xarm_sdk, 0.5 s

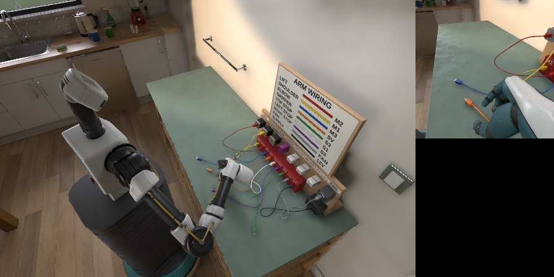R 384 -245 103, -31 50 -81, 85 52 0, 15, tips 15 25 125, 15 68 126, 6 43 74, -10 40 66, -21 39 60. Base. Camera -88 -717 1039, 46 52 -72, 70 -71 -6
arm.set_servo_cartesian([383.7, -245.4, 103.2, -180.0, -35.7, 121.4])
arm.set_gripper_position(137)
arm.move_thumb(14.9, 25.3, 124.7)
arm.move_index(15.0, 68.2, 125.7)
arm.move_middle(6.4, 43.3, 74.0)
arm.move_ring(-9.8, 40.3, 66.4)
arm.move_little(-21.0, 39.5, 59.6)
base.move(0.0, 0.0, 0.0)

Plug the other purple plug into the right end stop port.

arm.set_servo_cartesian([380.1, -246.8, 104.0, -180.2, -35.7, 121.5])
arm.move_thumb(14.8, 25.0, 124.7)
arm.move_index(14.9, 68.2, 125.7)
arm.move_middle(6.3, 43.5, 73.7)
arm.move_ring(-9.9, 40.3, 65.5)
arm.move_little(-21.6, 39.4, 58.9)
base.move(-12.8, -26.4, -6.6)
